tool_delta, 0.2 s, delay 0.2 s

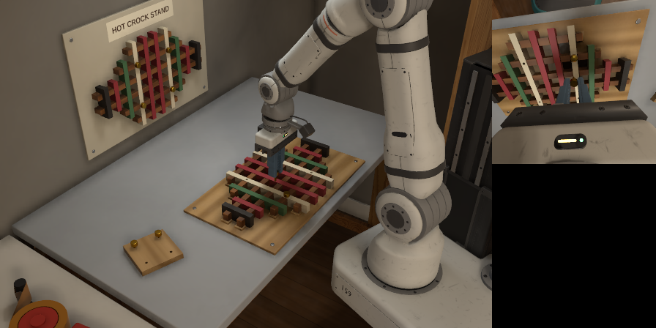R 58 778 1125, -1 100 0, -61 -1 -79, 14. Base. Camera 1671, -1 56 83, 100 2 0

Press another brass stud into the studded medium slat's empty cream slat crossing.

R523404504502500498486 B500500500
